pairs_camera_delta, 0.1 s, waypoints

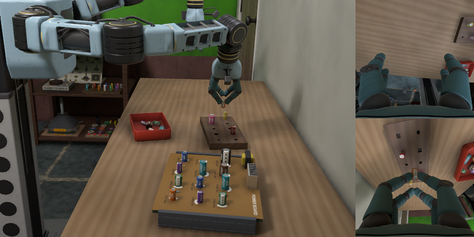R 139 -66 1182, -1 76 64, -100 -5 4, 6, tips 18 -10 130, 19 12 131, -19 4 128, -19 -6 128. L 60 -277 1471, -2 94 35, 8 35 -93, 112, tips 19 66 131, 19 -66 131, -19 -66 131, -19 66 131. Base. Camera 480, 2 -94 -35

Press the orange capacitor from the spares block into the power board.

R: position x=-22 y=+15 z=-33 rotation rx=+0.5 ry=-27.9 rz=-9.7 grip=-6 thumb thumb_x=+1 thumb_y=+22 thumb_z=-12 index index_x=+0 index_y=-35 index_z=-24 middle middle_x=+0 middle_y=-28 middle_z=-20 ring ring_x=+0 ring_y=+28 ring_z=-19 | L: position x=+0 y=+0 z=+1 rotation rx=+0.0 ry=+0.0 rz=-0.1 | base forward=+0 left=-1 turn_left=+0.0
